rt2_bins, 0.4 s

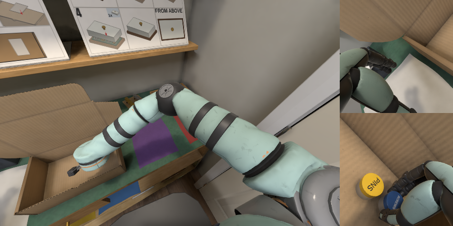R 442 153 22, 0 0 -100, 99 14 0, 23, tips 12 20 104, 18 54 105, 3 57 105. L 346 441 119, 0 0 -100, -100 0 0, 81, tips 13 10 103, 18 -89 104, 3 -89 105. Base. Head -20 40. Camera 150 -26 544, 61 -27 -74, -34 -94 5

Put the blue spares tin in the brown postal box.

0 129 128 126 128 128 128 231 128 128 128 128 128 128 128 128 128 128 128 128 128 128 128 0 128 128 128 128 128 128 128 128 128 128 128 128 128 128
